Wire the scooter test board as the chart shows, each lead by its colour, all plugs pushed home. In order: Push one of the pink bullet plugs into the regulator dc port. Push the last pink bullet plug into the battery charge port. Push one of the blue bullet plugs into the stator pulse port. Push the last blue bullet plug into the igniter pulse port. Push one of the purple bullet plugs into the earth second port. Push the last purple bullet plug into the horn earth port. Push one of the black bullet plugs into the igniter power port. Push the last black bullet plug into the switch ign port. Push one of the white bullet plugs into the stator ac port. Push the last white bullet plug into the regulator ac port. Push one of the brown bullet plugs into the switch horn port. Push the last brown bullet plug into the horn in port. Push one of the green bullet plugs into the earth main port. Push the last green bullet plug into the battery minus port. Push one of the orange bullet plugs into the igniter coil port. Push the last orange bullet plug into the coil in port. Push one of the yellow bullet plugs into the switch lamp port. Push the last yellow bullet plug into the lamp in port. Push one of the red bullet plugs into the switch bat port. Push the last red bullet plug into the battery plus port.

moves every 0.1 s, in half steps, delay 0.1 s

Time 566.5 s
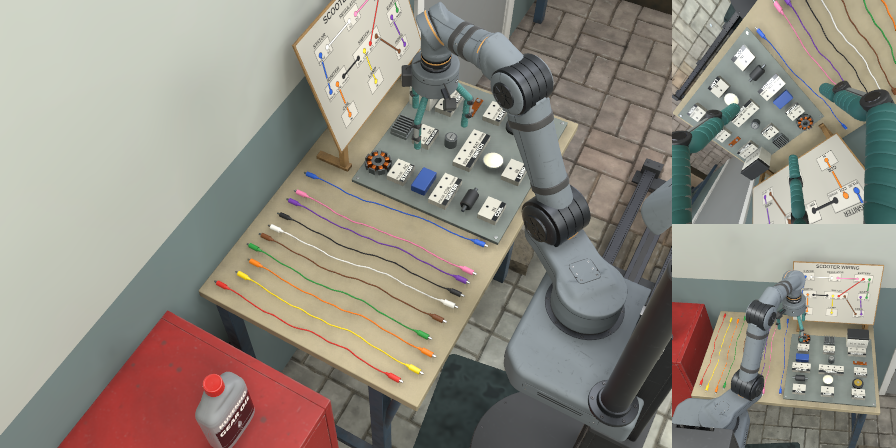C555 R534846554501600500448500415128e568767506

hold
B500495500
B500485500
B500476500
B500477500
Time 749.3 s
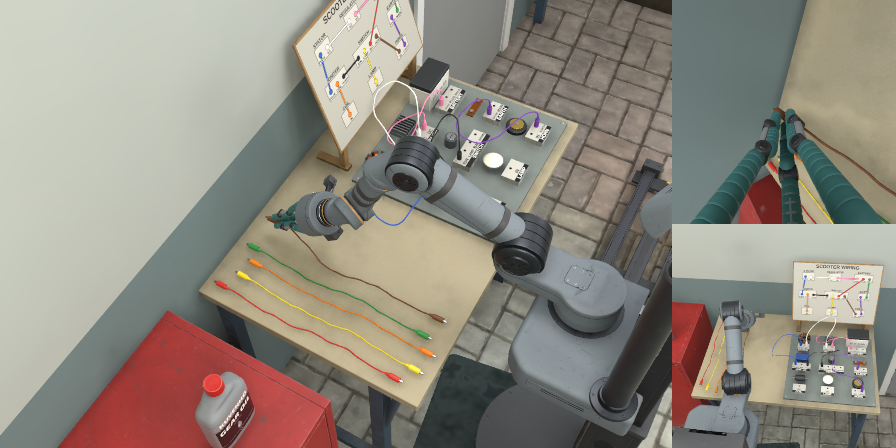C555 R442897530436567539575542552010e521799490

R584422552459542506500
R582432551457546509500
R584440549456548513500
R587448552455550518500
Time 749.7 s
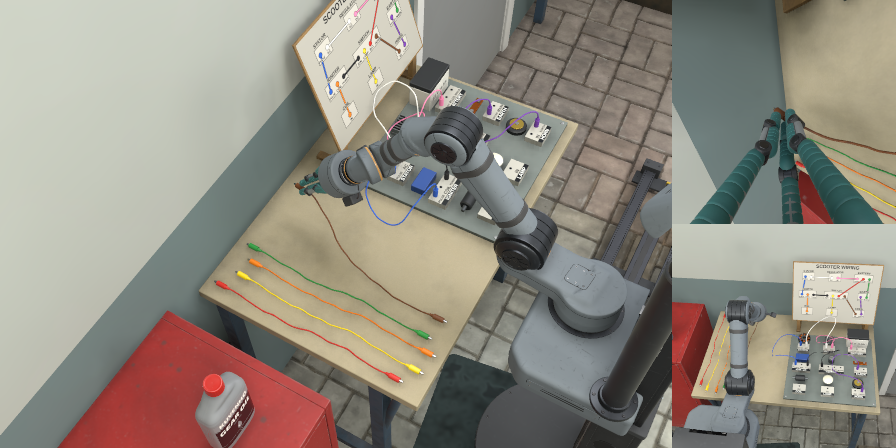C555 R461880541444574536582555514010e539785493

R591454556458550520500e584472526
R596462557457548522500e581478527
R597472555457548522500e575484525
R597480555458548520500e570490528
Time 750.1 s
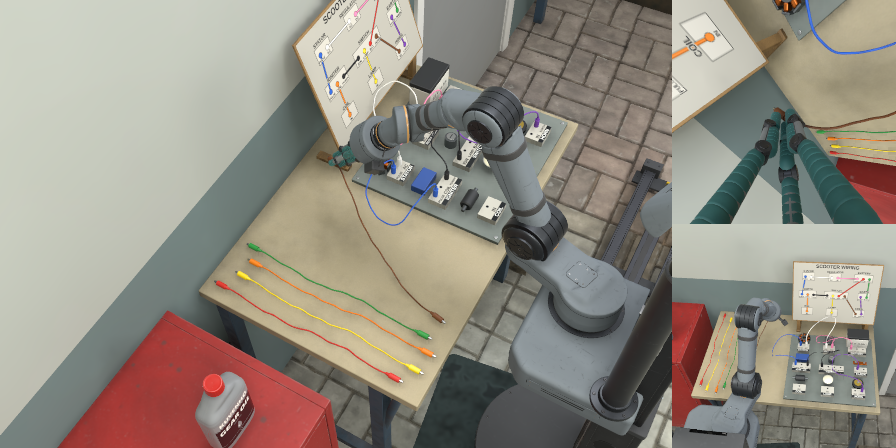C555 R481870553445577532569563466010e557778498

R599488556458548520500e564494529
R600496557458548520500e559496532
R600502555458548520500
R598504553457548519500
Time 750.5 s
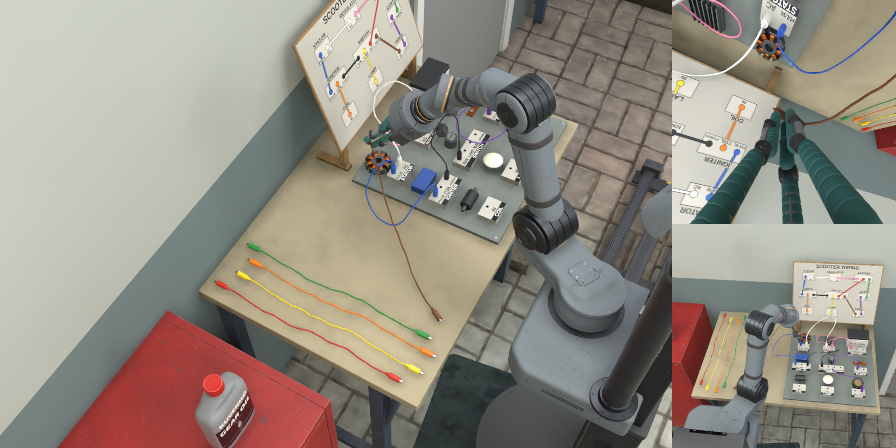C555 R502867565444578528539555426010e572776504

R598504553457548519500
R598504553458548517500
R598502553458548517500
R598504553458546517500
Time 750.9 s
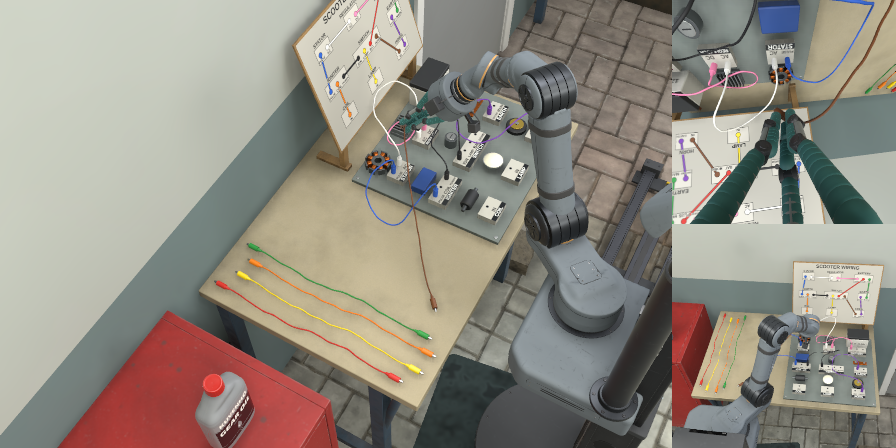C555 R524867576442578524500529404010e583777512

R598504553458546517500
R598508553458546517500
R597514552459544516500
R598526553462540513500
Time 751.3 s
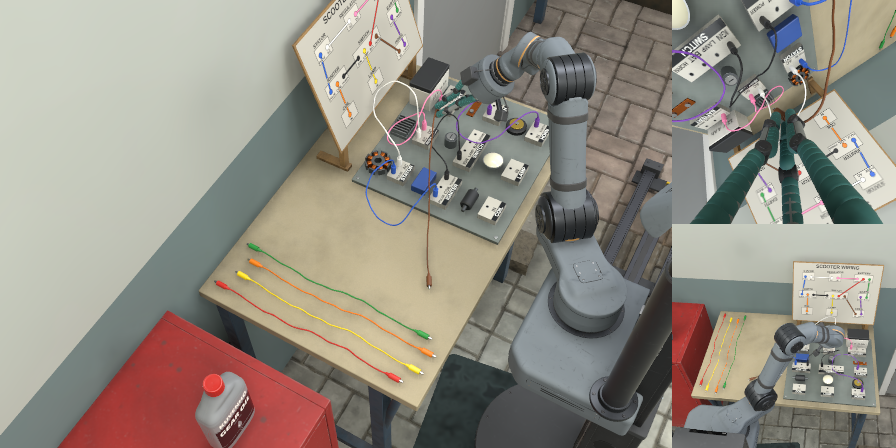C555 R546869588439577519464495407010e595781523

R597542555466536511500
R583570546475528508500
R562590535485518506500
R535584520493510502500
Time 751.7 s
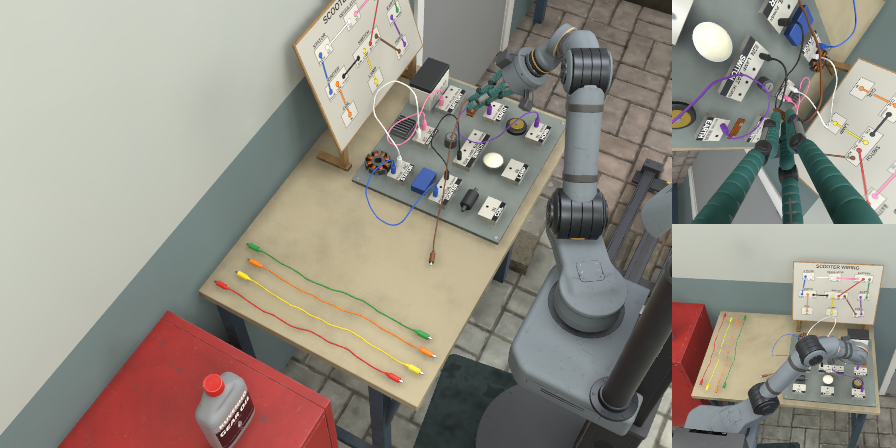C555 R567878599438577515443468424010e608791537

R514564508
R502542501
R500526500
R500512500
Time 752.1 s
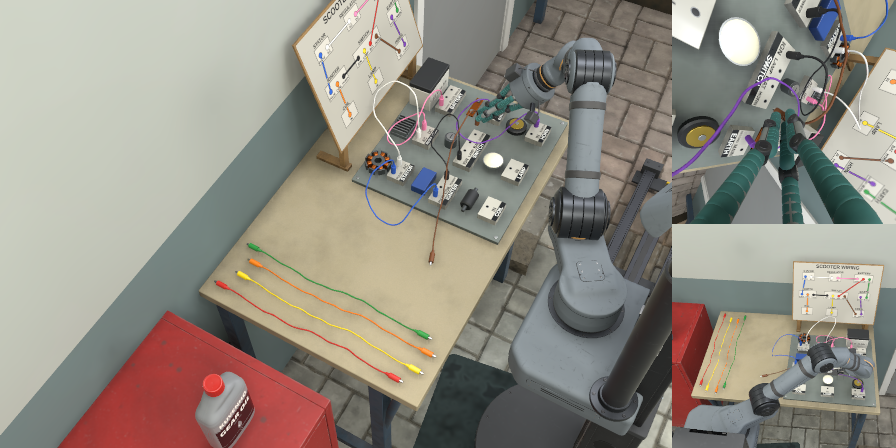C555 R571893601437576515440465428010e612800544

hold
hold
hold
hold
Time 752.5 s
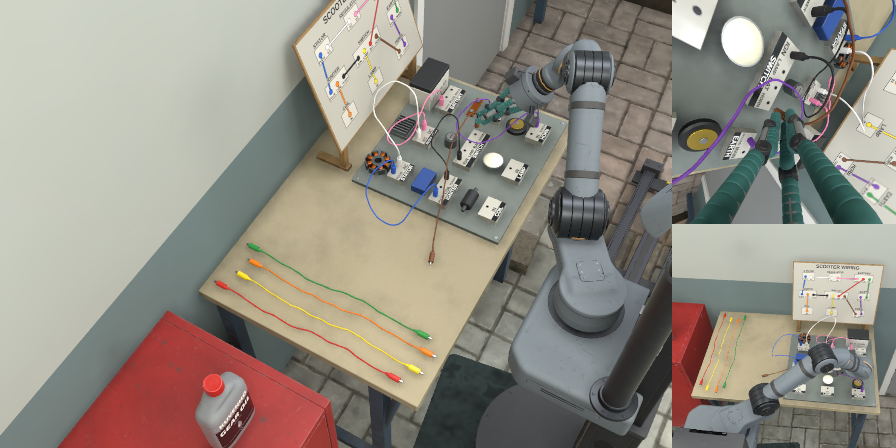C555 R572895601437576516440465428010e612801545

R498510499497500503500
R500518497
R501520498497500503500
R500518500
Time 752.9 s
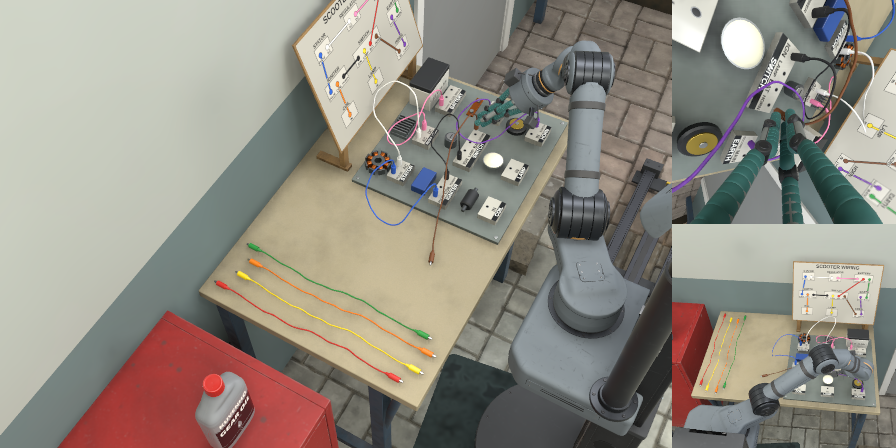C555 R571897601436576515440464428010e612802546

R500514500
R498512499500500500495
R498512499500502500495
R500514500500500500495
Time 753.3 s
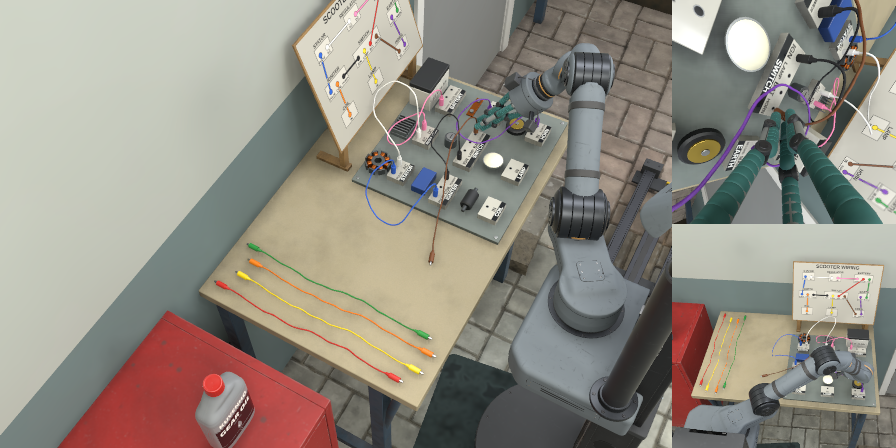C555 R571900601436575514441463429010e613805547

R501520498
R503524500
R503526500
R503526500
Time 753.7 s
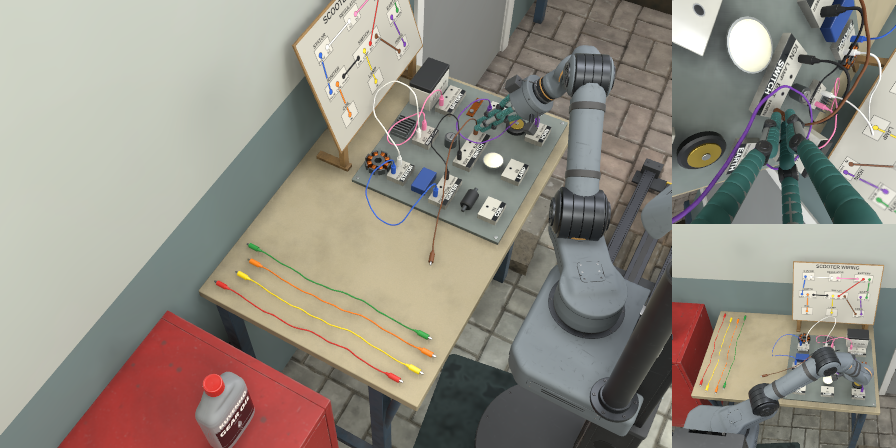C555 R571901601434574515441462428008e613806548

hold
R501518498
R501510498
R500502497
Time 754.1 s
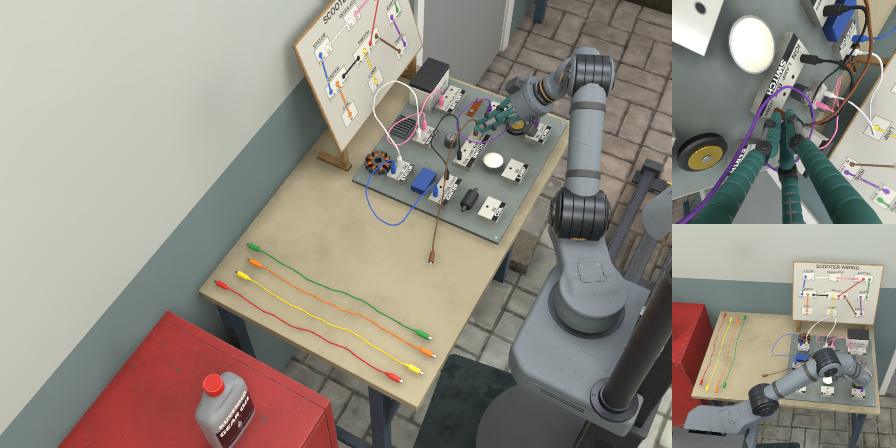C555 R571902601434574515441462428008e613807549

R498500499
R500500497500500497500
hold
hold
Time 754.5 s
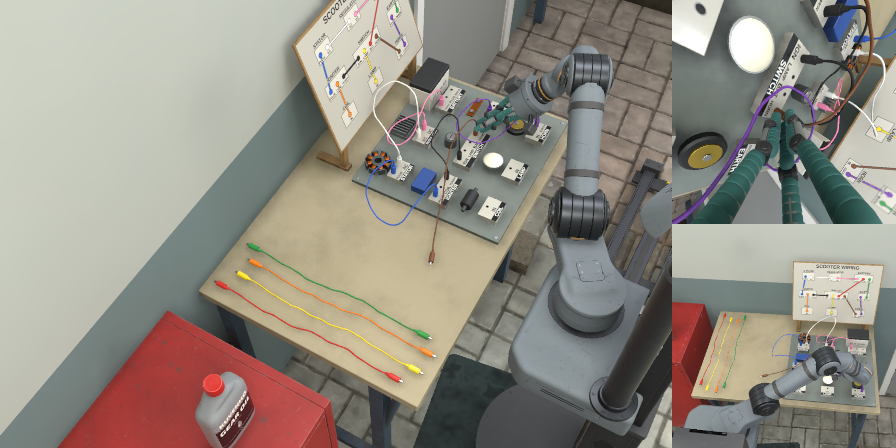C555 R571902601436575515440463429008e613806548

R501500498500500500510
hold
R500500500
hold
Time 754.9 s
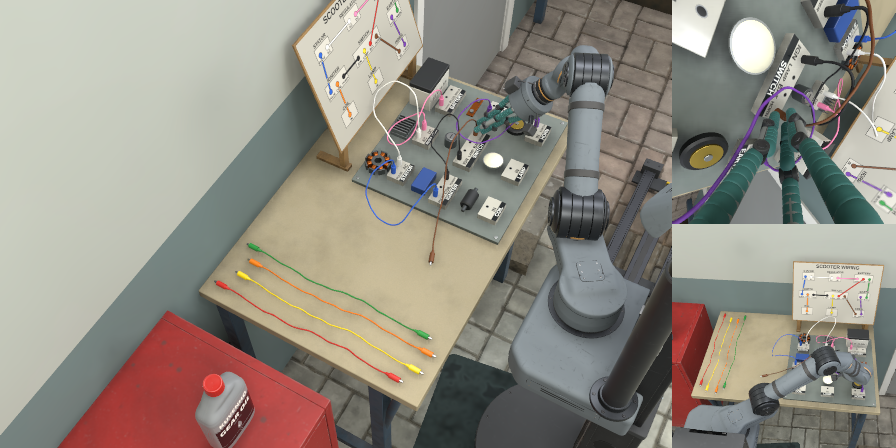C555 R572902601436575515440463429013e613805548

hold
hold
R510488498
R519474495
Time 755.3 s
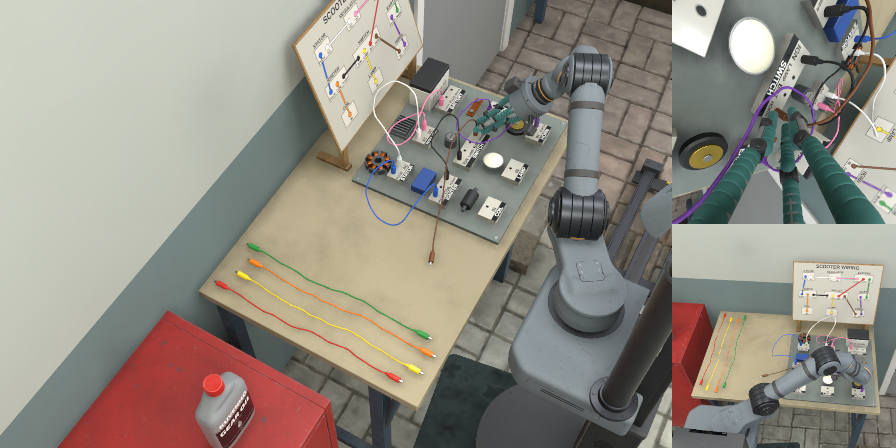C555 R571902601436575515440463429018e612806548

R526444487497500500500
R522416479493502499505
R508396468481508498500
R487388456467512496500
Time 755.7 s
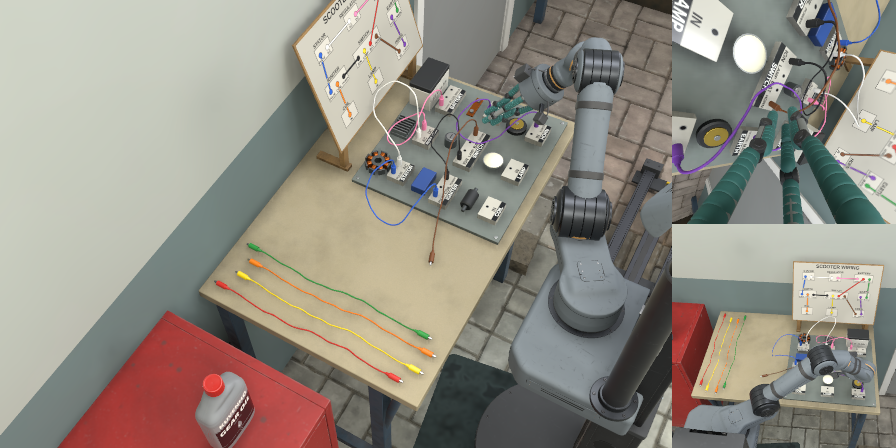C555 R576890598436576514439462430020e615798542

R469408437454518494500
R457438419445524492500
R450460409440526488500
R447476403441528484500
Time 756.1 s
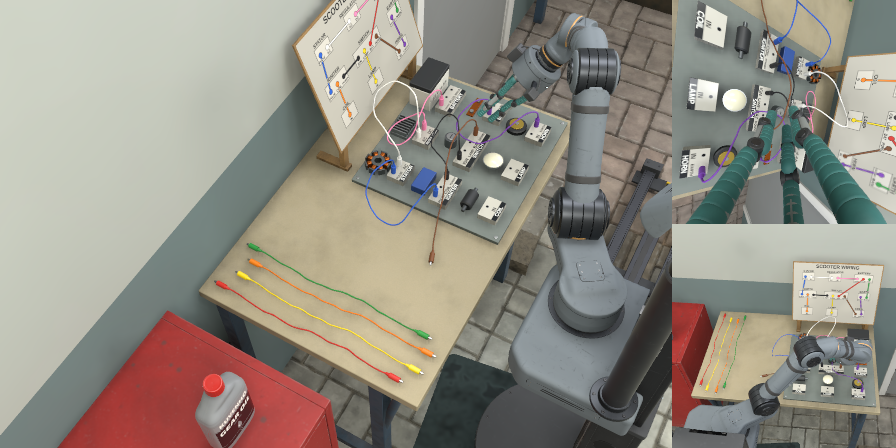C555 R570870583442581497427446459024e609787532

R447488403442528479500
R445494402442528476500
R447496403444528473500
R447498403447528470500
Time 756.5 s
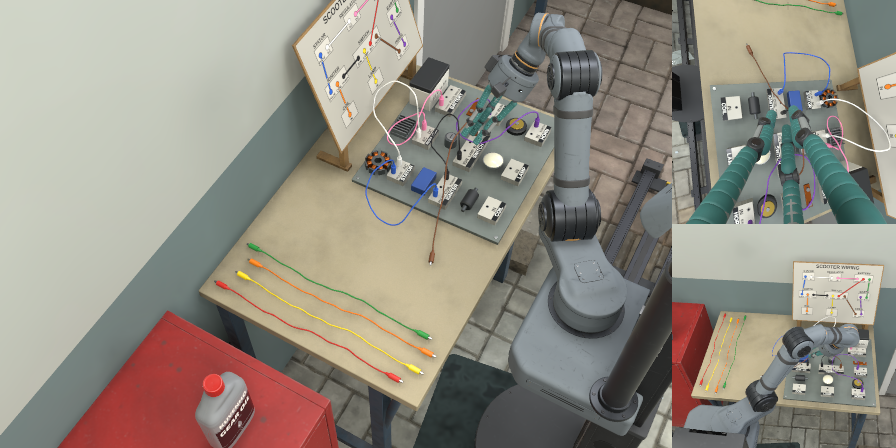C555 R560867565450584477415448495024e598784527

R447504403449528467500
R446514405450528463500
R448530412455528461500
R453546418456526459500
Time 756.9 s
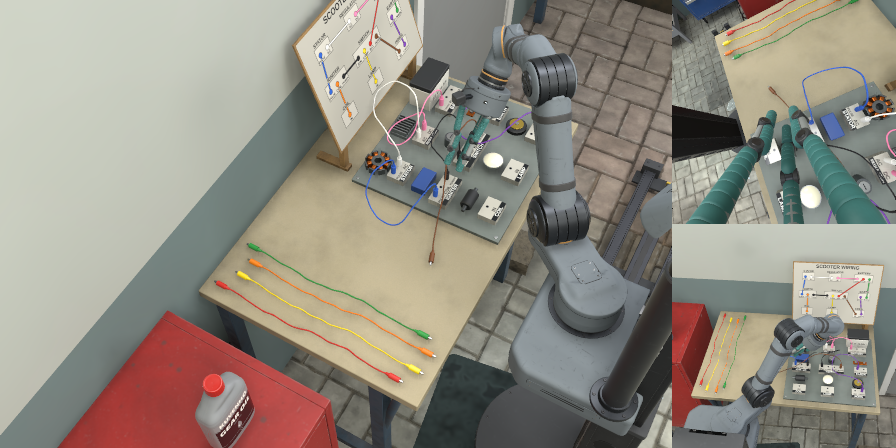C555 R547869541465581452408480534024e586784524

R460568435458526456500
R469588452464524456500
R476606466472520462500
R481612469478516470500
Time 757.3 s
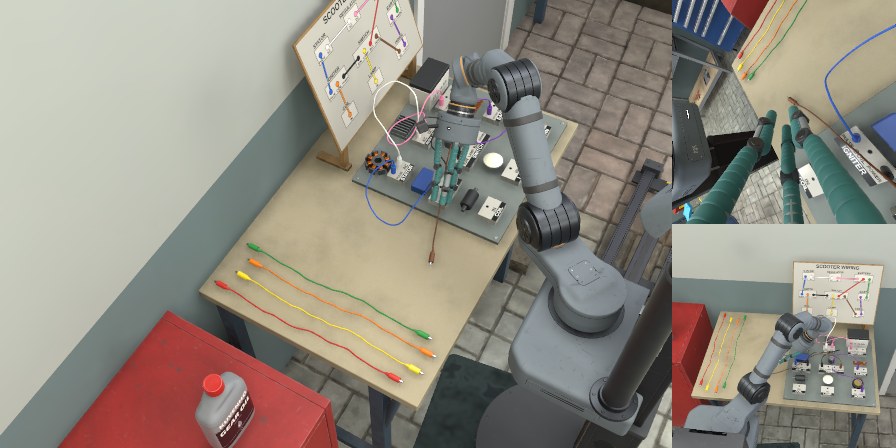C555 R539885528480573434416522550024e571793531

R487596474488510483500
R491572480498504493500
R496546486
R499528489
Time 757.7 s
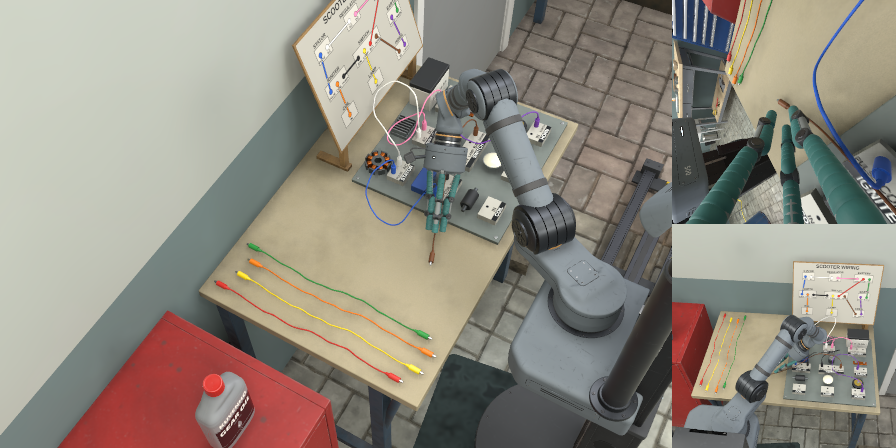C555 R536904523485569429423537552024e562808539

R499514494
hold
hold
hold
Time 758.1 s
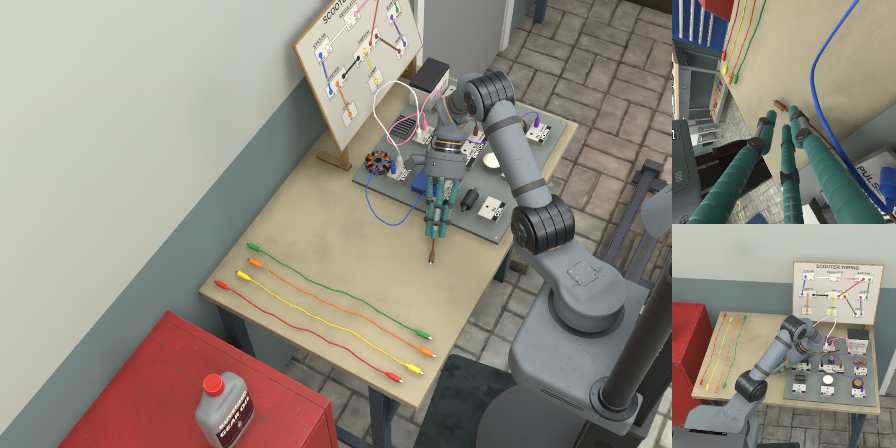C555 R536907522484569430423536553023e561810540

R497504487
R494510475
R492516468
R494520469501500498500
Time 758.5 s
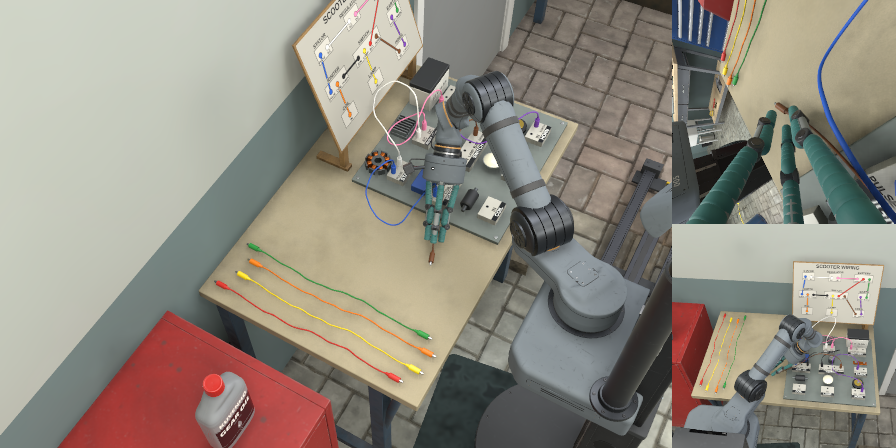C555 R535909518484569430423536553024e560809539

R496518479
R498512490
R500508497
R500508500500500500497
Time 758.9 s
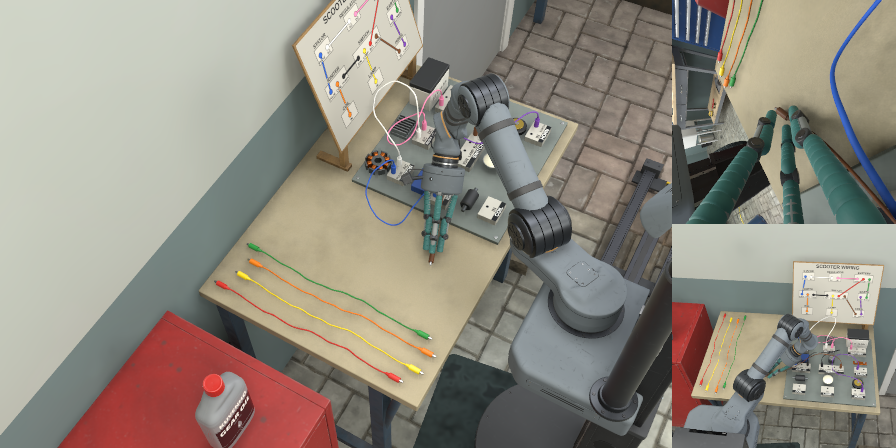C555 R534912514484570430423536553024e558810538

R500506500
R500506500
hold
hold
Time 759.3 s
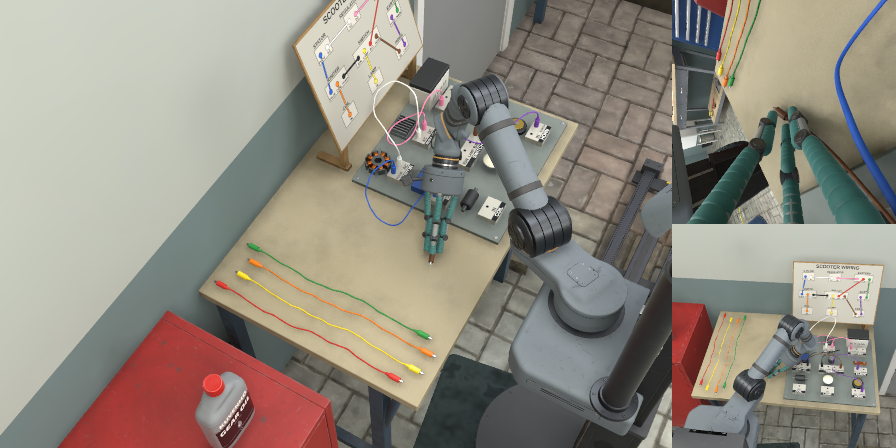C555 R534913514484570430423536553020e557811538

R500504500500500500490
R500506500500500500490
R497504500500500500492
hold
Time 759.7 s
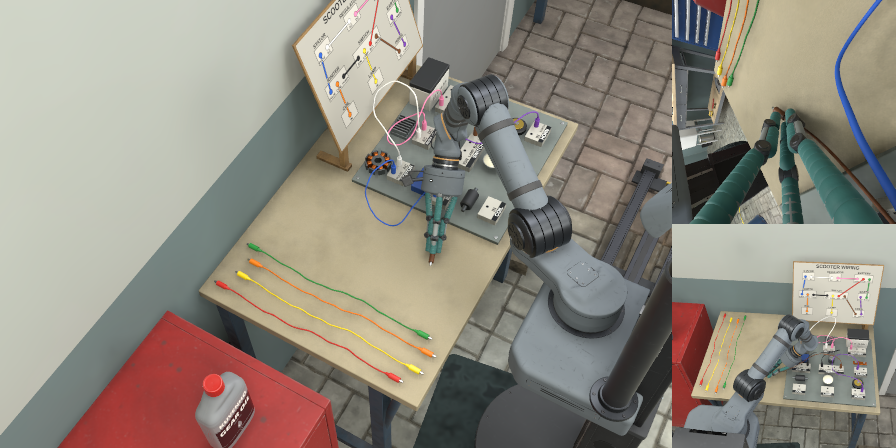C555 R535914514484570430423536553011e557811539

hold
R500500500500500500497
hold
hold
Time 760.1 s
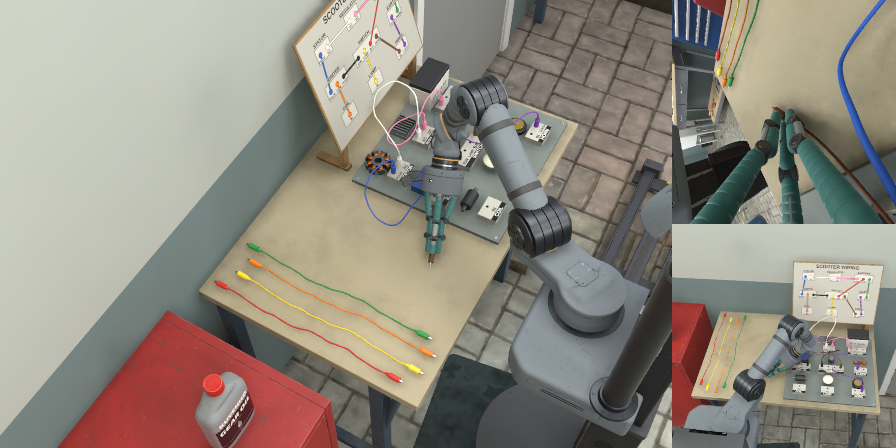C555 R534914514485570430423536553009e557811538

hold
hold
hold
R500486500
R502466501
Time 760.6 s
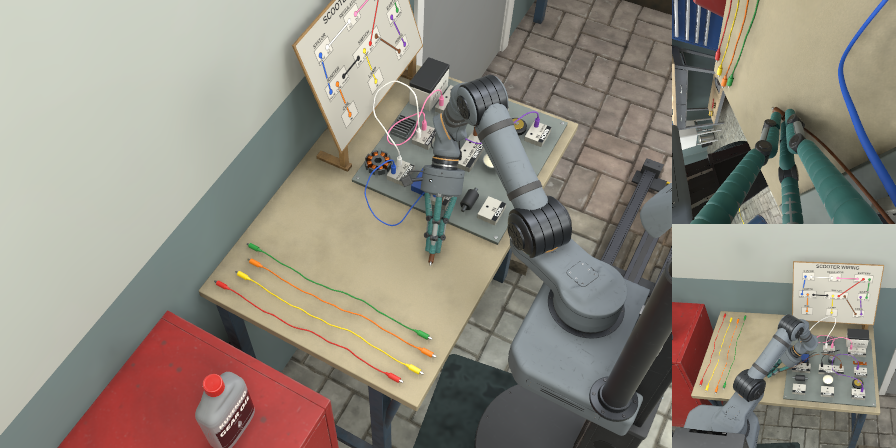C555 R534914514485570430423536553009e557811538

R509438508502498504500
R517412517504496508500
R529396531509490520500
R539390541513484531500
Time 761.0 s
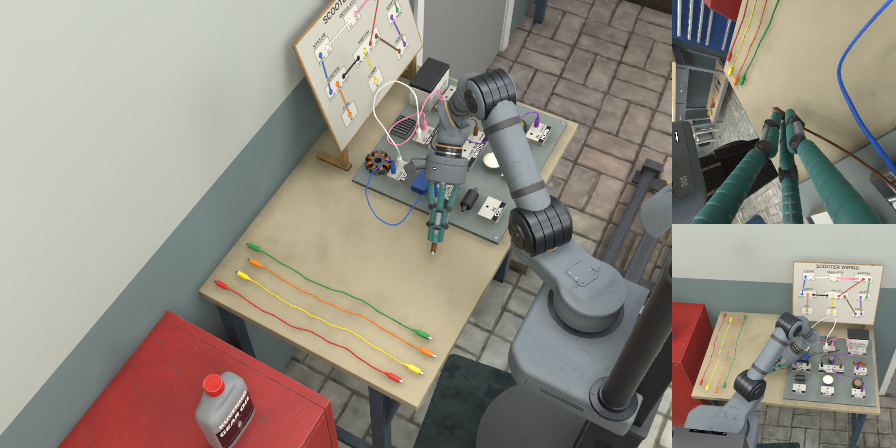C555 R536901516483571431422533553009e562801534

R546394548520478539500
R550406553528474545500
R556424558531472548500
R564438567532470546500
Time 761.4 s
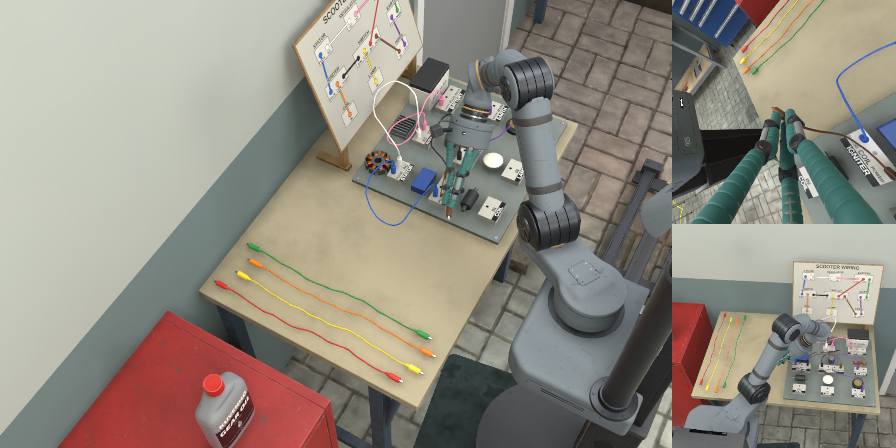C555 R546878526472576441410500543009e578786525

R570456579536468544500
R573472585537468543500
R575484586541468541500
R575494589544468538500
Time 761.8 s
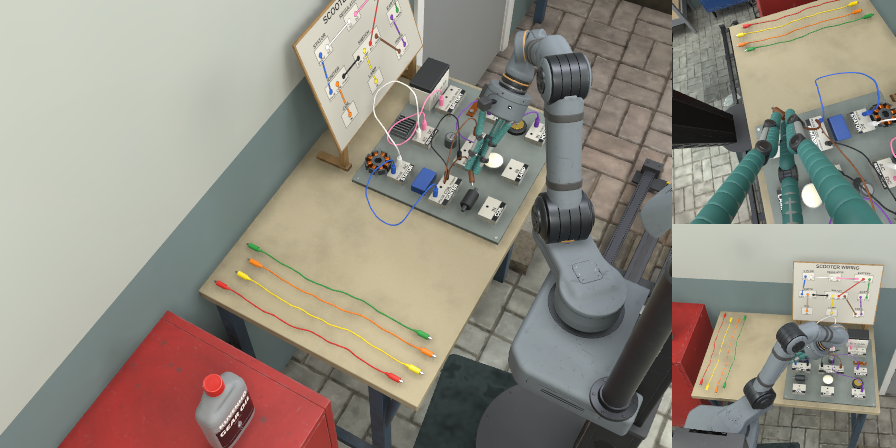C555 R560868543458579454409461516009e594782524

R575502589546468535500
R575506589548470533500
R574506590550470530500
R574506590553470527500
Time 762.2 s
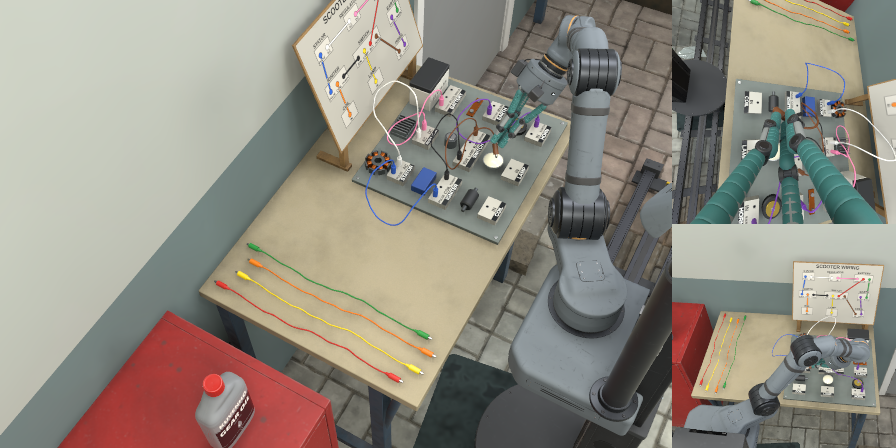C555 R577867562446578470424439477009e610786531

R572508589554472525500
R574512590555472524500
R573524592555474518500
R571540590551478516500
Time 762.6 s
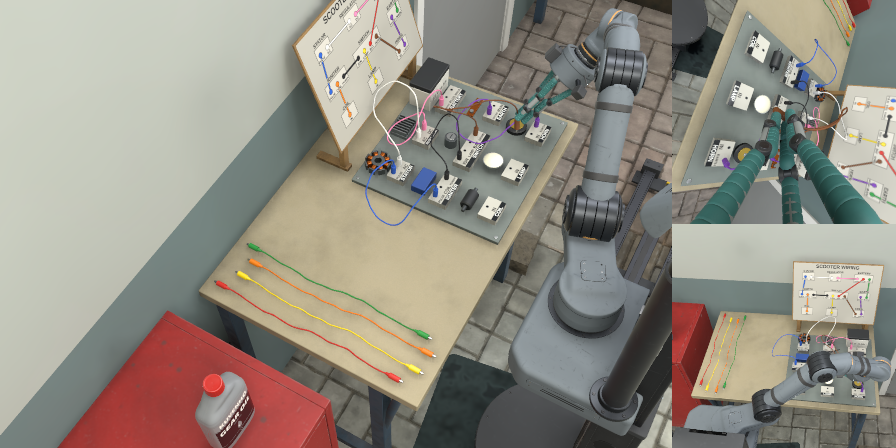C555 R593869581435575486447443438009e626795538

R560566579542482511500
R548588562533488506500
R529588541520494503500
R514572521509500502500
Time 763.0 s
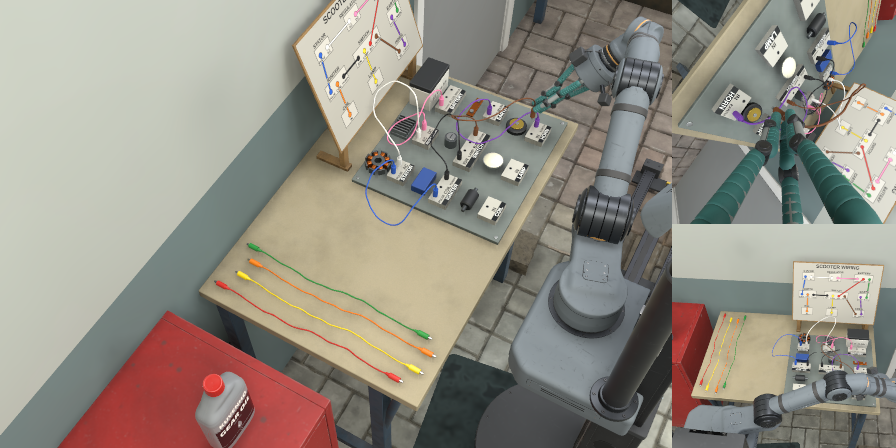C555 R605880596430572497462460417009e639811546

R504550508
R502530501
R500514500
R500506500501500498500
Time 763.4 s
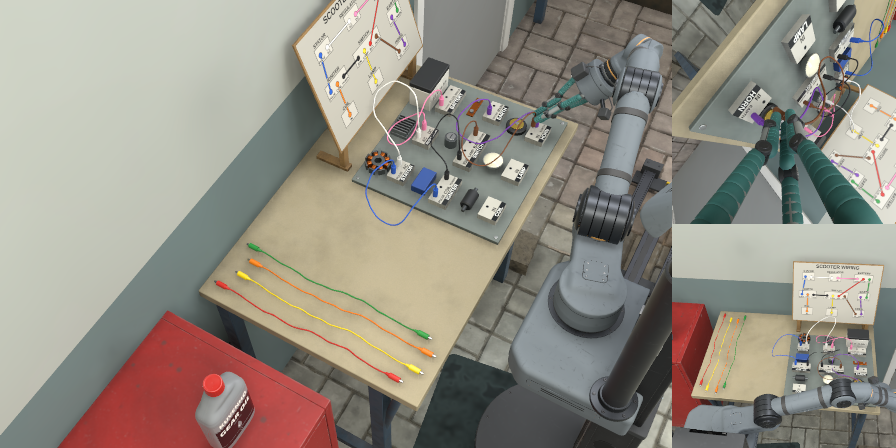C555 R608894600429570501464464414009e641819549

R499500502501500498500
hold
hold
hold
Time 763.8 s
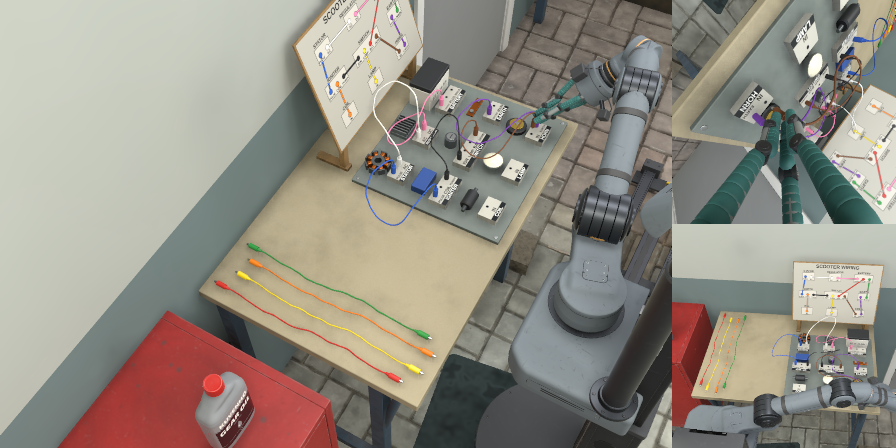C555 R608895600429571501463465414009e641819549

hold
hold
hold
hold
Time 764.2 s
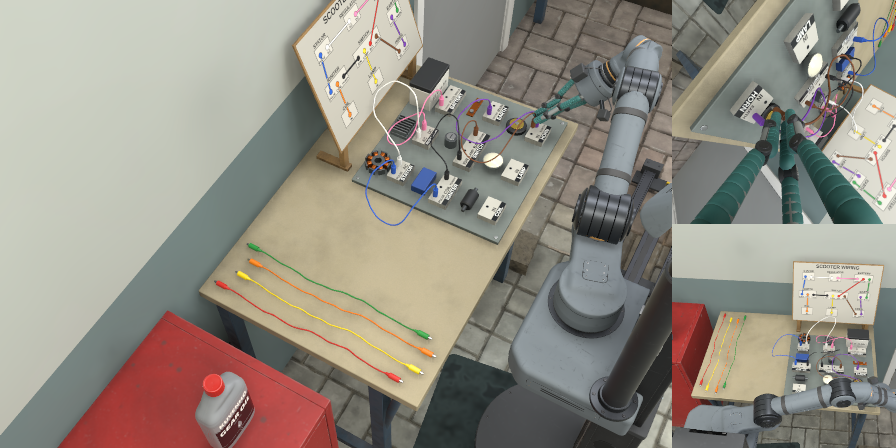C555 R608895600429571501463465414009e641819549

hold
hold
R500502500
R501510498
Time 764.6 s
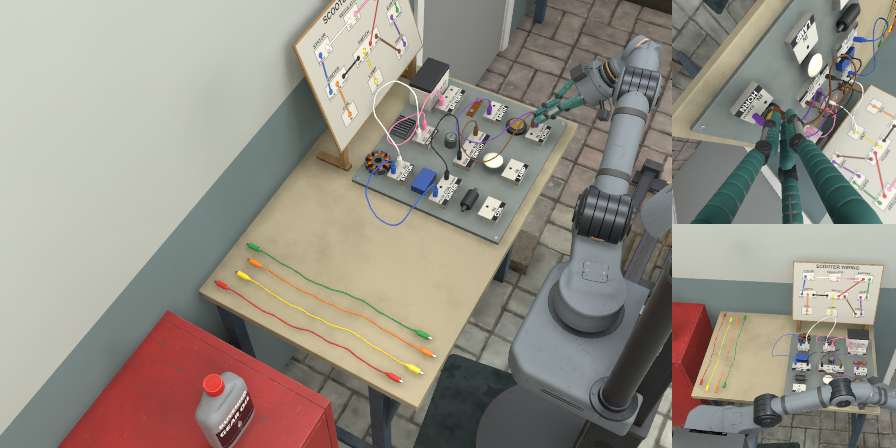C555 R608895600429571501463465414009e641819549

R501518498
R500520500
R500516500
R500512500
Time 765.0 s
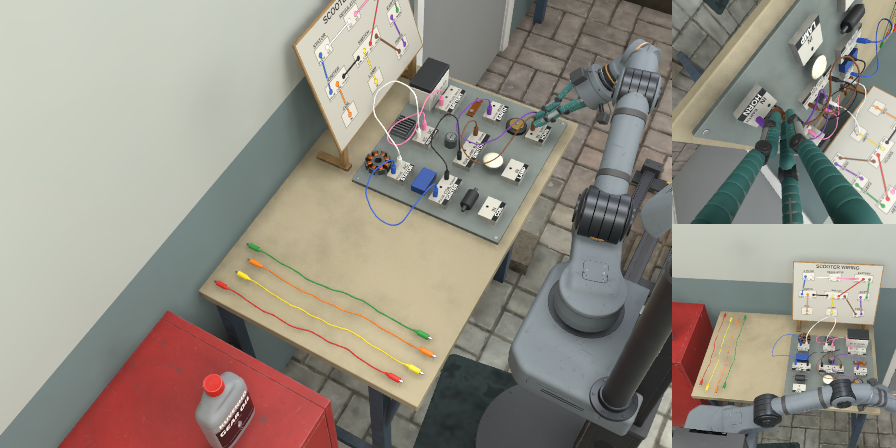C555 R609898600429571501463465414009e641821550

R500512500500500500495
R500512500
R500514500
R500520500
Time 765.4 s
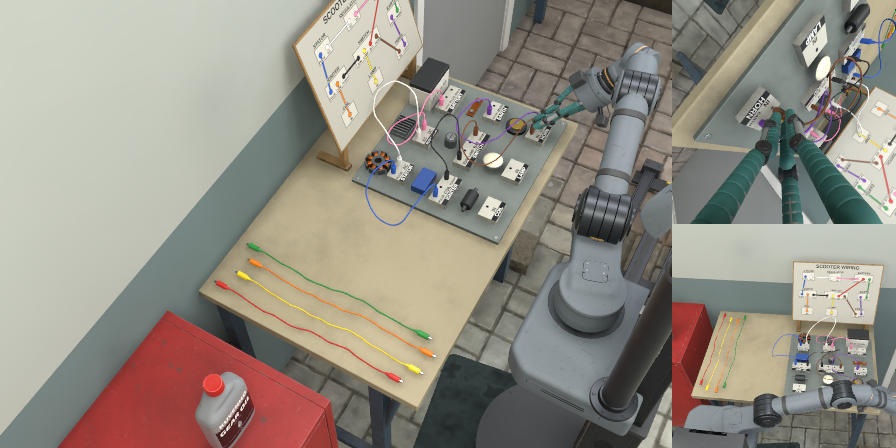C555 R608900600429571501464465414009e641822550

R503526500
R503526500
R502526501
hold
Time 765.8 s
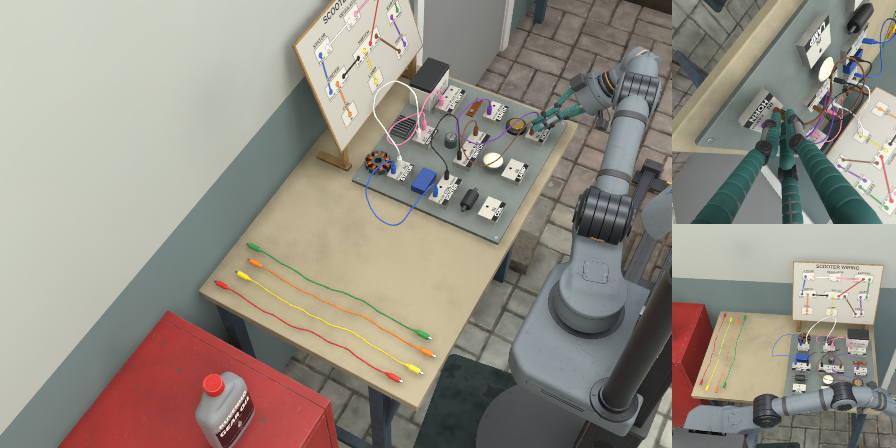C555 R609902600428569502464465414008e642824551

R503518500
R502510501499500494500
R500504500
R500502500
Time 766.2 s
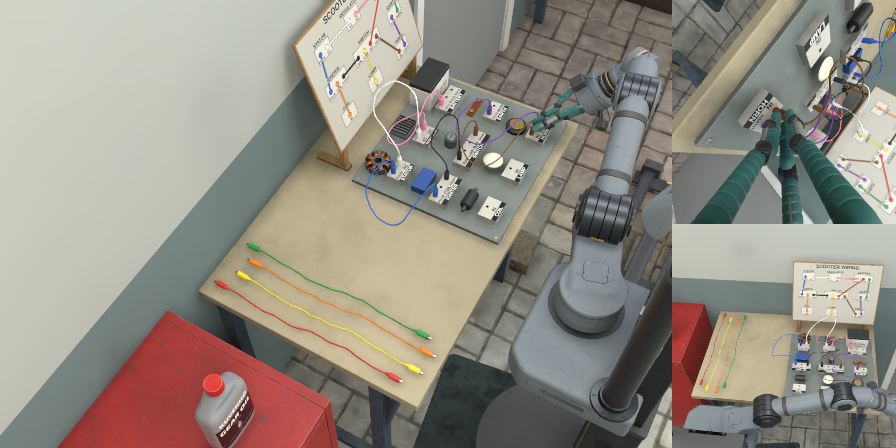C555 R609902600428570502464465414008e642824550

hold
hold
R502502501500500500510
hold
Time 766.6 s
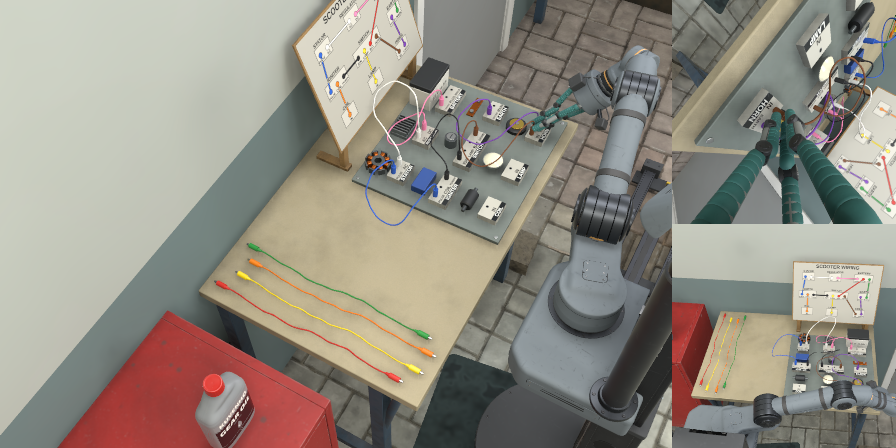C555 R608902600429571502463465414008e641823550

hold
hold
hold
hold
R508490499
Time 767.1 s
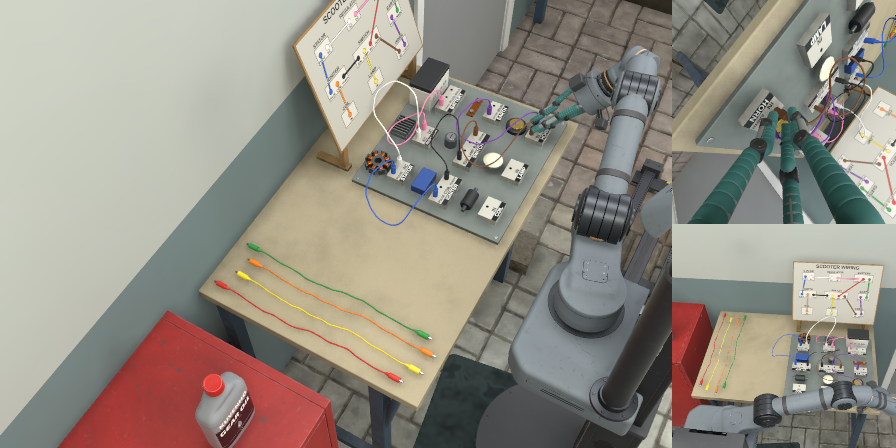C555 R609902600429571502463465414019e642823550

R520474498
R527446496
R521420494503498500505
R498398486507496498500
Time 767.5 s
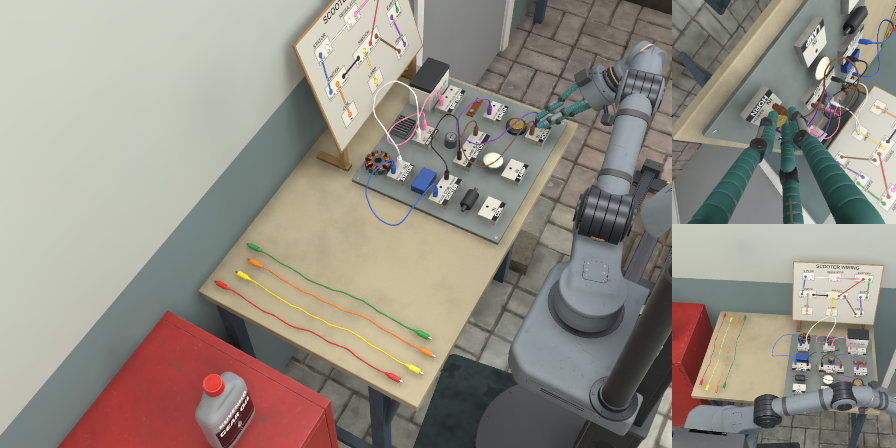C555 R612896600429571502463465414019e643820549

R468388476511492496500
R432404466519488495500
R407434456526484493500
R393460448532480489500
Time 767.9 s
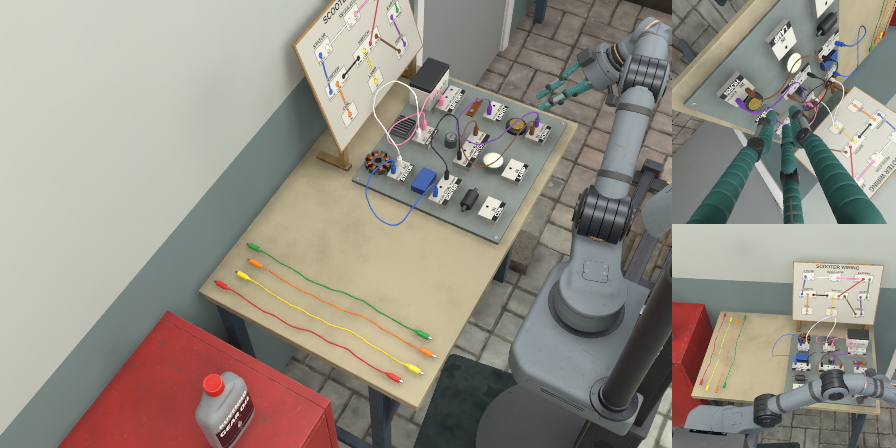C555 R606874595431572506466475409024e637800540

R389476444537478486500e417418421
R390488445541474484500
R393494445542472480500
R392498446540470479500
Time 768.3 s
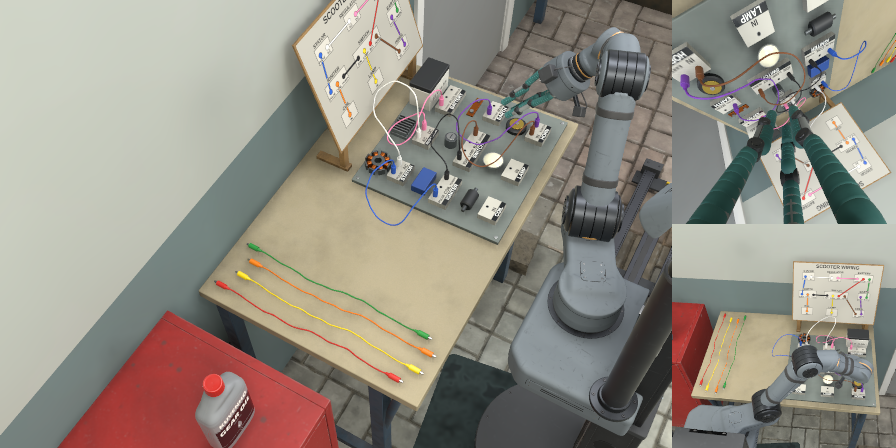C555 R582868584437576517481506402024e618781522

R387498445540468479500
R392498446540468479500
R393498445539468477500
R392498446537468476500
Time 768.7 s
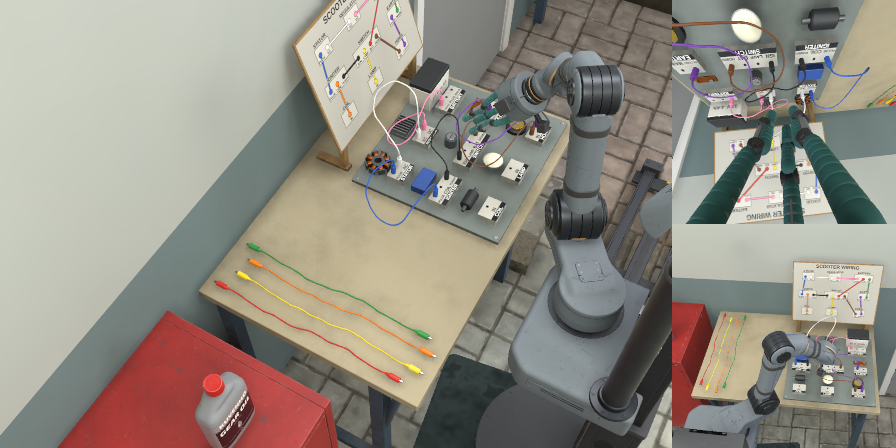C555 R561867574443578527503535406024e601774505

R389498447536466475500
R390498445536466475500
R392498446534466476500e462496461
R393498445533464475500e463498476
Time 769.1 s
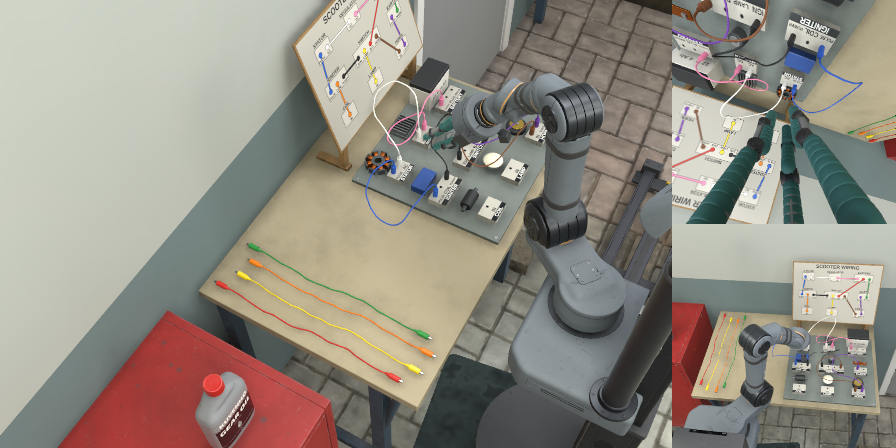C555 R534867561451579537537558427024e588772490

R393496445532462477500e444500473
R386494447532462479500
R385498446532462479500
R389502444532460479500
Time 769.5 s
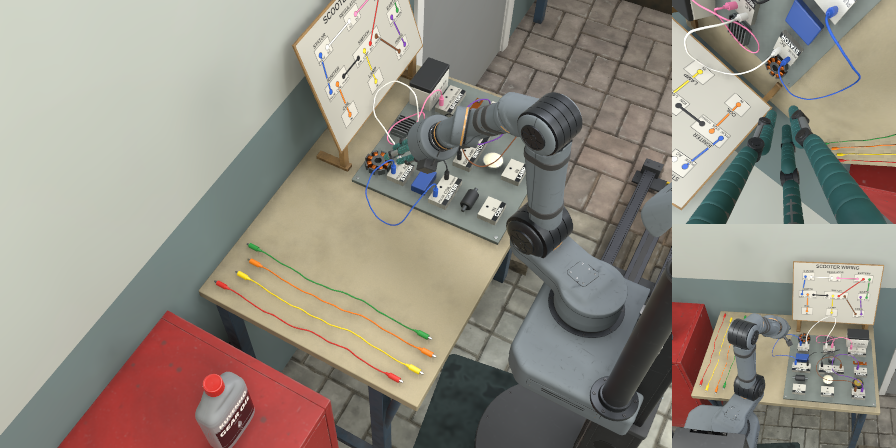C555 R510866549453577543565563457024e575772484

R395508446531458481500
R395516449531458484500
R395526449530458485500
R398538448528456487500
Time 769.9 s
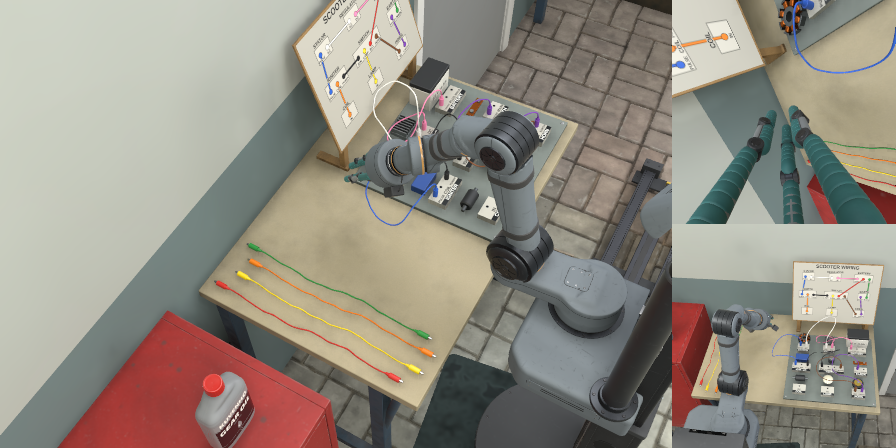C555 R488868538451574545580559491024e556774476

R401548448529456490500
R405558452526460493500
R405566452525464494500
R407574453521470496500
